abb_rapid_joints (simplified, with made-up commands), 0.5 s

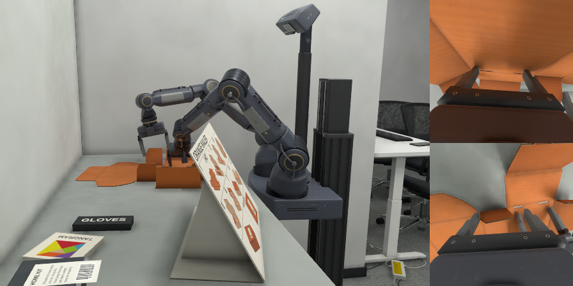R joints -7 54 14 50 -26 94 -66, 575 -119 64, -20 0 -98, -98 4 20, 100. L joints -9 42 16 98 15 35 -83, 459 -76 18, -1 -65 -76, 100 -2 0, 99. Torso joints 369. Base. Camera 454 1565 422, -8 -98 -19, -100 8 1
T_ROB_R: MoveAbsJ [-7.5,54.0,13.8,50.5,-26.0,94.3,-66.0], v10, fine, tool0;
T_ROB_R: g_MoveTo 99.6;
T_ROB_L: MoveAbsJ [-8.5,42.2,16.2,98.1,15.4,35.1,-83.1], v10, fine, tool0;
T_ROB_L: g_MoveTo 99.3;
Set_torso [368.8];
Set_base [0.0,0.0,0.0];

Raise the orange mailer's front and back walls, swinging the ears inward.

T_ROB_R: MoveAbsJ [-8.1,49.8,14.5,53.7,-24.3,97.9,-64.5], v80, fine, tool0;
T_ROB_R: g_MoveTo 96.3;
T_ROB_L: MoveAbsJ [-9.0,43.4,15.7,98.4,15.0,33.8,-82.9], v20, fine, tool0;
T_ROB_L: g_MoveTo 99.6;
Set_torso [367.8];
